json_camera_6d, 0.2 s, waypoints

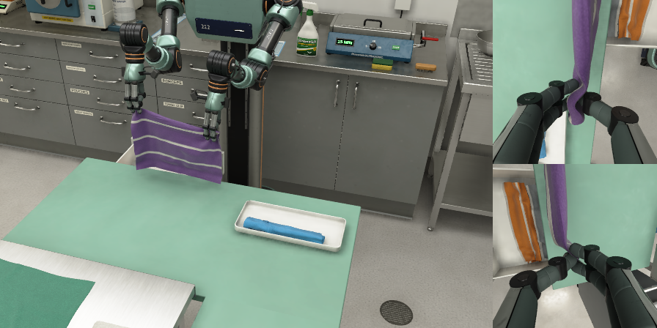R -356 -180 1690, -3 96 28, -28 27 -92, 0, tips 0 -6 144, 12 2 147, -12 2 146. L -111 -91 1660, -15 92 37, 28 -32 90, 0, tips 0 7 146, 12 -3 147, -12 -5 148. Base. Camera 1884, 1 -84 -55
{"right": {"position": [-0.356, -0.180, 1.690], "rotation": [0.960, 0.102, -0.260, -0.278, 0.265, -0.923], "gripper": 0.000, "thumb": [0.000, -0.006, 0.144], "index": [0.012, 0.002, 0.147], "middle": [-0.012, 0.002, 0.146]}, "left": {"position": [-0.111, -0.091, 1.660], "rotation": [-0.949, -0.236, 0.211, 0.281, -0.321, 0.905], "gripper": 0.000, "thumb": [0.000, 0.007, 0.146], "index": [0.012, -0.003, 0.147], "middle": [-0.012, -0.005, 0.148]}, "base": [0.000, 0.000, 0.000]}

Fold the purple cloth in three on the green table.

{"right": {"position": [-0.356, -0.180, 1.690], "rotation": [0.961, 0.102, -0.258, -0.277, 0.265, -0.924], "gripper": 0.000, "thumb": [0.000, 0.017, 0.130], "index": [0.012, -0.018, 0.135], "middle": [-0.012, -0.015, 0.136]}, "left": {"position": [-0.111, -0.091, 1.660], "rotation": [-0.949, -0.236, 0.211, 0.281, -0.321, 0.904], "gripper": 0.000, "thumb": [0.000, -0.021, 0.129], "index": [0.012, 0.018, 0.135], "middle": [-0.012, 0.018, 0.135]}, "base": [0.000, 0.000, 0.000]}
